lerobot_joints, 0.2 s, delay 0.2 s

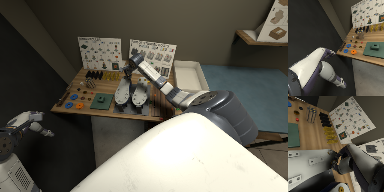R joints 29 30 -13 91 28 -77 12, 627 -317 132, -1 0 -100, 100 1 -1, 3, tips 13 34 124, 17 59 126, 6 44 68, -10 40 60, -21 40 55. L joints 19 18 -10 135 12 -102 28, 496 197 253, 18 -9 -98, -98 -8 -18, 96, tips 15 12 123, 21 -106 124, 4 -106 125, -13 -107 122, -28 -104 102. Torso joints 818. Base. Head -40 54. Camera 106 -47 672, 45 -37 -81, -64 -77 0
{"right_j1.pos": 28.6, "right_j2.pos": 29.5, "right_j3.pos": -12.8, "right_j4.pos": 91.5, "right_j5.pos": 27.5, "right_j6.pos": -77.5, "right_j7.pos": 11.7, "right_grip.pos": 3, "right_thumb_x.pos": 13.1, "right_thumb_y.pos": 33.7, "right_thumb_z.pos": 124.3, "right_index_x.pos": 17.5, "right_index_y.pos": 58.5, "right_index_z.pos": 125.5, "right_middle_x.pos": 6.3, "right_middle_y.pos": 43.9, "right_middle_z.pos": 67.8, "right_ring_x.pos": -9.9, "right_ring_y.pos": 40.2, "right_ring_z.pos": 60.1, "right_little_x.pos": -21.4, "right_little_y.pos": 39.9, "right_little_z.pos": 54.6, "left_j1.pos": 18.8, "left_j2.pos": 18.1, "left_j3.pos": -10.0, "left_j4.pos": 134.8, "left_j5.pos": 12.2, "left_j6.pos": -102.1, "left_j7.pos": 27.5, "left_grip.pos": 100, "left_thumb_x.pos": 15.1, "left_thumb_y.pos": 12.0, "left_thumb_z.pos": 123.1, "left_index_x.pos": 21.1, "left_index_y.pos": -105.7, "left_index_z.pos": 124.2, "left_middle_x.pos": 4.0, "left_middle_y.pos": -106.2, "left_middle_z.pos": 125.3, "left_ring_x.pos": -12.5, "left_ring_y.pos": -106.9, "left_ring_z.pos": 121.5, "left_little_x.pos": -28.1, "left_little_y.pos": -104.4, "left_little_z.pos": 102.2, "t1.pos": 818.0, "forward.pos": 0.0, "left.pos": 0.0, "turn_left.pos": 0.0, "pan.pos": -39.5, "tilt.pos": 54.3}

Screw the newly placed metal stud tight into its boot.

{"right_j1.pos": 32.7, "right_j2.pos": 15.8, "right_j3.pos": -14.5, "right_j4.pos": 88.0, "right_j5.pos": -9.9, "right_j6.pos": -97.6, "right_j7.pos": 55.5, "right_grip.pos": 0, "right_thumb_x.pos": 18.9, "right_thumb_y.pos": 48.5, "right_thumb_z.pos": 120.1, "right_index_x.pos": 18.8, "right_index_y.pos": 44.4, "right_index_z.pos": 120.2, "right_middle_x.pos": 6.4, "right_middle_y.pos": 43.9, "right_middle_z.pos": 64.1, "right_ring_x.pos": -9.9, "right_ring_y.pos": 41.4, "right_ring_z.pos": 56.5, "right_little_x.pos": -21.5, "right_little_y.pos": 41.2, "right_little_z.pos": 52.1, "left_j1.pos": 18.8, "left_j2.pos": 18.1, "left_j3.pos": -10.0, "left_j4.pos": 134.7, "left_j5.pos": 12.2, "left_j6.pos": -102.1, "left_j7.pos": 27.5, "left_grip.pos": 100, "left_thumb_x.pos": 15.1, "left_thumb_y.pos": 12.0, "left_thumb_z.pos": 123.1, "left_index_x.pos": 21.1, "left_index_y.pos": -105.7, "left_index_z.pos": 124.2, "left_middle_x.pos": 4.0, "left_middle_y.pos": -106.2, "left_middle_z.pos": 125.3, "left_ring_x.pos": -12.5, "left_ring_y.pos": -106.9, "left_ring_z.pos": 121.5, "left_little_x.pos": -28.1, "left_little_y.pos": -104.4, "left_little_z.pos": 102.2, "t1.pos": 818.0, "forward.pos": -0.1, "left.pos": 0.0, "turn_left.pos": 0.0, "pan.pos": -39.5, "tilt.pos": 54.3}
